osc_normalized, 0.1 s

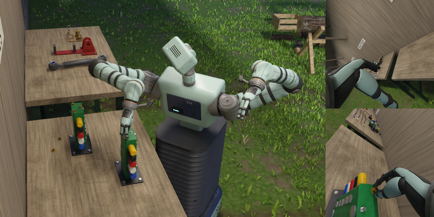R 565 -82 233, 1 -2 -100, 99 11 1, 0, tips 6 32 105, 20 47 105, 5 38 59. L 421 363 400, 33 0 -94, -94 0 -33, 81, tips 13 11 103, 20 -88 105, 5 -90 105. Base. Camera 1702 627 1157, -78 -37 -51, -45 89 4

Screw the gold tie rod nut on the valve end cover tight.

[0.000, 0.000, 0.000, 0.000, 0.000, 0.000, 1.00, 0.000, 0.000, 0.000, 0.000, 0.000, 0.000, 0.000, 0.000, 0.000, 0.000, 0.000, 0.000, 0.000, 0.000, 0.000, -1.00, 0.000, 0.000, 0.000, 0.000, 0.000, 0.000, 0.000, 0.000, 0.000, 0.000, 0.000, 0.000]
